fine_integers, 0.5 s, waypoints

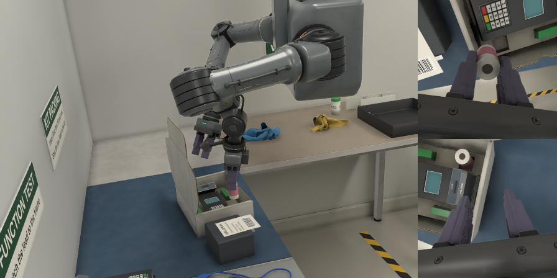R 387 -144 162, 38 32 -87, 64 -77 0, 42. L 286 86 150, 11 -10 -99, -16 -98 8, 29. Base. Camera 311 1341 797, 3 -93 -37, -100 1 -10
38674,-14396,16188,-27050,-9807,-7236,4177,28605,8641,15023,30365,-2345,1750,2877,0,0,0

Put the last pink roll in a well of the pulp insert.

38647,-14378,16194,-27040,-9804,-7238,4177,27769,4500,8621,31357,929,2193,2292,-8,5,0
